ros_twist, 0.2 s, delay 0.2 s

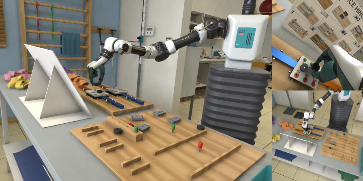R 472 -695 93, 0 0 -100, 86 -51 0, 11, tips 16 28 124, 15 64 125, 7 45 63, -11 42 56, -22 42 51. Base. Camera 1344 -164 315, -91 -33 -24, -35 93 7

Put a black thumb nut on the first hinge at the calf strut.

twist: {linear: {x: -0.041, y: -0.040, z: -0.007}, angular: {x: 0.00, y: 0.00, z: 0.00}}
gripper: {position: 0.000}
thumb: {thumb_x: 0.000, thumb_y: 0.000, thumb_z: 0.000}
index: {index_x: 0.000, index_y: 0.000, index_z: 0.000}
middle: {middle_x: 0.000, middle_y: 0.000, middle_z: 0.000}
ring: {ring_x: 0.000, ring_y: 0.000, ring_z: 0.000}
little: {little_x: 0.000, little_y: 0.000, little_z: 0.000}
cmd_vel: {linear: {x: 0.000, y: 0.000}, angular: {z: 0.00}}
